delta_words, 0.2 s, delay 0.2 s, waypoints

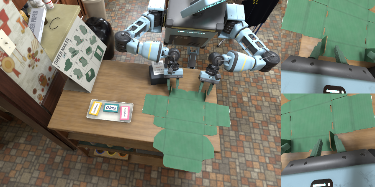R 184 960 615, 3 82 -58, -99 10 8, 40. L 371 962 584, -20 81 -55, -97 -9 21, 43. Base. Camera 1879, -1 86 52, 100 2 0

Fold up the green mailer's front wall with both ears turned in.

R left 19 down 11 away 8 tipnear 8 cw 5 tipleft 7 close 40 L right 20 down 10 away 2 tipnear 10 ccw 4 tipright 4 close 42 B500500500
